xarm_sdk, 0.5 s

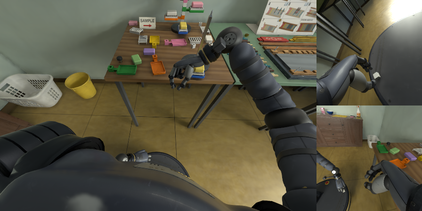R 437 43 855, -49 10 -87, 20 98 0, 8, tips 15 35 124, 24 58 125, 6 58 125, -10 40 66, -22 39 59. L 158 138 347, 0 0 -100, -59 81 0, 34, tips 15 -22 124, 24 -71 126, 6 -71 125, -10 -40 66, -22 -39 60. Base. Head 18 57. Camera 116 22 1189, 51 17 -84, 31 -95 0
right.set_servo_cartesian([436.6, 43.5, 855.0, -180.0, -29.8, 168.4])
right.set_gripper_position(70)
right.move_thumb(14.8, 35.4, 124.4)
right.move_index(24.1, 58.4, 125.3)
right.move_middle(5.9, 58.3, 124.7)
right.move_ring(-10.1, 40.4, 66.0)
right.move_little(-21.7, 39.3, 59.2)
left.set_servo_cartesian([158.2, 137.6, 347.2, -179.8, -0.1, -143.7])
left.set_gripper_position(298)
left.move_thumb(15.3, -22.5, 124.3)
left.move_index(23.6, -71.0, 125.6)
left.move_middle(6.5, -71.2, 125.1)
left.move_ring(-9.9, -40.3, 66.2)
left.move_little(-21.6, -39.1, 59.7)
base.move(0.0, 0.0, 0.0)
head.move(18.0, 57.4)

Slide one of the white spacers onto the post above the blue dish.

right.set_servo_cartesian([436.7, 43.4, 850.4, -179.9, -29.8, 168.4])
right.set_gripper_position(67)
right.move_thumb(14.7, 35.8, 124.5)
right.move_index(23.3, 58.0, 124.4)
right.move_middle(5.9, 58.5, 124.8)
right.move_ring(-10.1, 40.4, 66.2)
right.move_little(-20.9, 39.1, 58.9)
left.set_servo_cartesian([157.8, 137.3, 342.7, -179.8, -0.1, -143.7])
left.set_gripper_position(323)
left.move_thumb(15.3, -18.0, 125.3)
left.move_index(23.1, -77.0, 126.6)
left.move_middle(6.0, -66.7, 123.1)
left.move_ring(-10.0, -39.7, 65.8)
left.move_little(-21.0, -39.1, 59.7)
base.move(-0.1, 0.0, 0.0)
